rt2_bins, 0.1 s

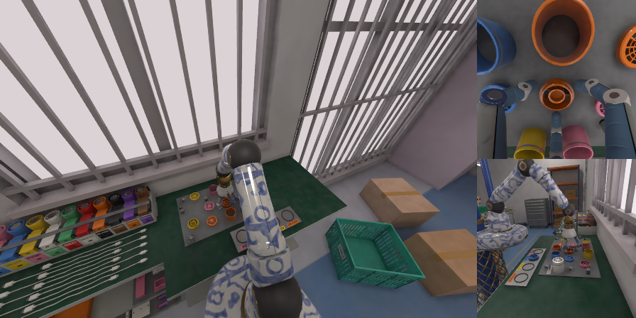R 549 -48 779, -1 0 -100, 50 87 0, 65, tips 0 -41 147, 35 20 147, -35 20 146. Base. Camera 18 115 1549, 70 -32 -63, -42 -91 0

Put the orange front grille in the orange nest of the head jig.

0 128 128 128 128 128 128 139 128 128 128 128 128 128 128 128 128 128 128 128
